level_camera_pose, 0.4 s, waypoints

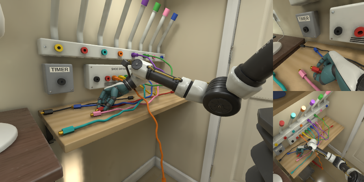R -138 183 524, -36 73 -58, -83 4 56, 12, tips 15 28 124, 15 66 126, 6 44 75, -10 40 66, -21 39 59. Base. Camera 979, 1 20 98, 100 -3 0
R465546381464573442417504556012t500500500i500500500m500500500r500500500l500500500 B500500500

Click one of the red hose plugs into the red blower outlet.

hold
